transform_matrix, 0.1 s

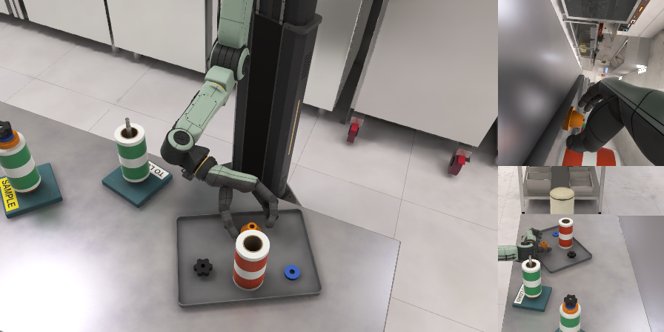R 487 358 38, 46 74 -50, -82 57 9, 69, tips 20 12 149, 28 100 150, 6 100 150, -16 100 145. Camera 1019 675 917, -57 -37 -73, -60 80 7
matrix: -0.350 -0.817 0.457 0.487 -0.365 0.569 0.737 0.358 -0.862 0.091 -0.498 0.038; gripper: 0.069; thumb: 0.020 0.012 0.149; index: 0.028 0.100 0.150; middle: 0.006 0.100 0.150; ring: -0.016 0.100 0.145

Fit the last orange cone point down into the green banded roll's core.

matrix: -0.350 -0.817 0.458 0.488 -0.367 0.570 0.735 0.358 -0.862 0.089 -0.500 0.025; gripper: 0.068; thumb: 0.019 0.012 0.149; index: 0.028 0.099 0.150; middle: 0.006 0.099 0.150
